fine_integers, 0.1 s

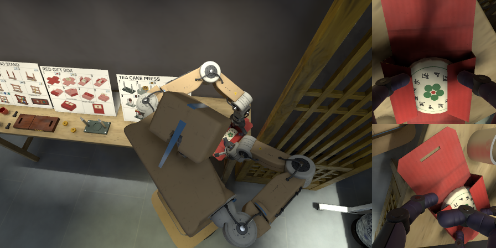R 283 32 59, 16 39 -91, 33 84 42, 0, tips 0 -3 147, 0 12 108. L 409 101 33, 0 -1 -100, 19 -98 1, 59, tips 0 37 138, 0 -38 138. Base. Camera -91 -234 1148, 23 42 -88, 82 -56 -5
28289,3222,5919,5571,29338,6528,0,0,-257,14696,0,1156,10821,40944,10107,3307,31156,2961,-12,5889,0,3723,13763,0,-3826,13817,0,0,0

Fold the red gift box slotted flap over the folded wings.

24749,2852,4488,7602,28796,6057,0,0,-44,14598,0,1216,10886,40899,10228,2833,31266,3025,-48,6459,0,4311,13964,0,-3847,13820,-6,3,1
